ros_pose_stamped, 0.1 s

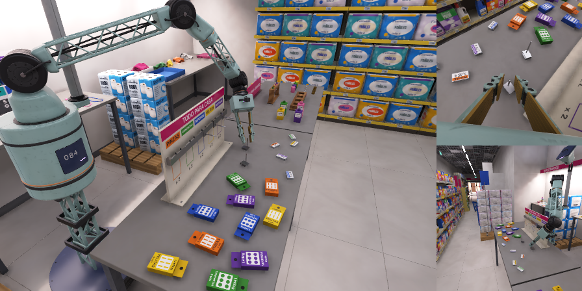R 714 614 918, 35 -46 -82, -79 -61 0, 32. Base. Camera 1067 -562 1574, -36 79 -50, 91 41 -1
pose: {position: {x: 0.7141, y: 0.6139, z: 0.9181}, orientation: {x: 0.855, y: -0.421, z: 0.272, w: 0.135}}
gripper: {position: 0.0320}
base: {forward: 0.0000, left: 0.0000, turn_left: 0.000}

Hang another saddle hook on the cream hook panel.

pose: {position: {x: 0.7137, y: 0.6141, z: 0.9012}, orientation: {x: 0.856, y: -0.420, z: 0.272, w: 0.131}}
